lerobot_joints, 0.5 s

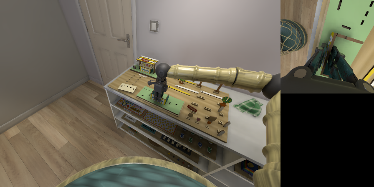R joints 96 34 80 110 92 82 8, 678 -36 69, 0 0 -100, 92 -40 0, 17. Torso joints 578. Base. Head 9 44. Camera 131 12 631, 71 11 -69, 15 -99 0
{"j1.pos": 95.8, "j2.pos": 34.4, "j3.pos": 80.0, "j4.pos": 109.6, "j5.pos": 92.5, "j6.pos": 82.0, "j7.pos": 8.3, "grip.pos": 15, "t1.pos": 578.3, "forward.pos": 0.0, "left.pos": 0.0, "turn_left.pos": 0.0, "pan.pos": 8.7, "tilt.pos": 44.0}

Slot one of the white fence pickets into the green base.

{"j1.pos": 96.8, "j2.pos": 34.5, "j3.pos": 80.9, "j4.pos": 109.8, "j5.pos": 93.7, "j6.pos": 83.1, "j7.pos": 8.2, "grip.pos": 15, "t1.pos": 577.8, "forward.pos": 0.0, "left.pos": 0.0, "turn_left.pos": 0.0, "pan.pos": 8.7, "tilt.pos": 44.0}
